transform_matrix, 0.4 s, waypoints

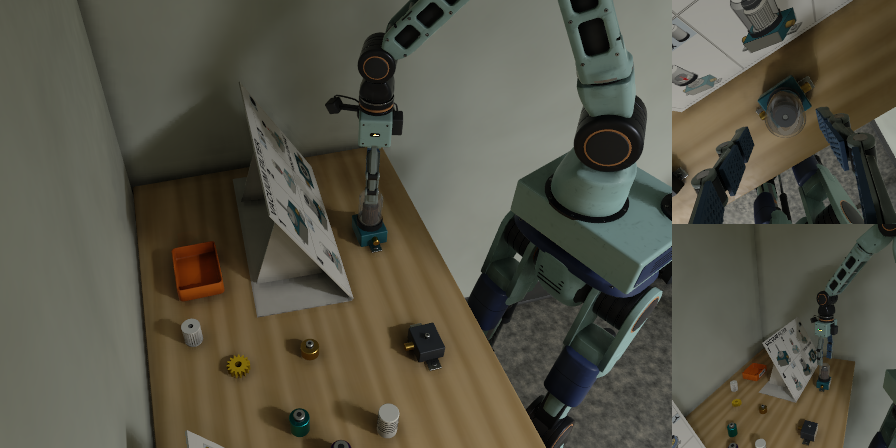R 276 -318 153, 0 0 -100, -64 -77 1, 74. Camera 929 428 1001, -43 -57 -70, -80 60 1
matrix: 0.768 -0.641 -0.004 0.276 -0.641 -0.768 -0.003 -0.318 -0.001 0.005 -1.000 0.153; gripper: 0.074

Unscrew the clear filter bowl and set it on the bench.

matrix: 0.768 -0.641 -0.006 0.273 -0.641 -0.768 -0.004 -0.318 -0.002 0.008 -1.000 0.073
